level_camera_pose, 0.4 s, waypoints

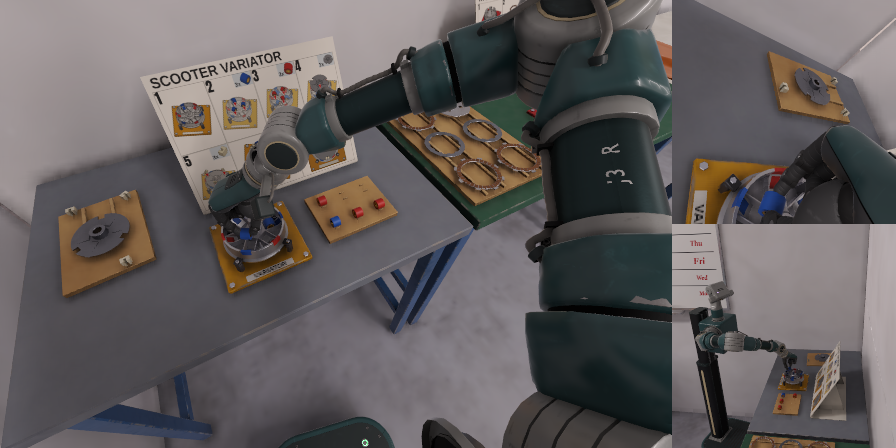R -173 452 332, -1 100 0, -100 -1 5, 6, tips 15 31 124, 16 60 126, 7 45 63, -10 43 57, -22 41 51. Base. Camera 555, 0 80 61, 100 0 0
R457613333499600500400499505006t500500500i500500500m500500500r500500500l500500500 B500500500

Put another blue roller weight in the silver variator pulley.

R457615333500600500400500507000t501504499i500496499m500499504r500498504l501499503
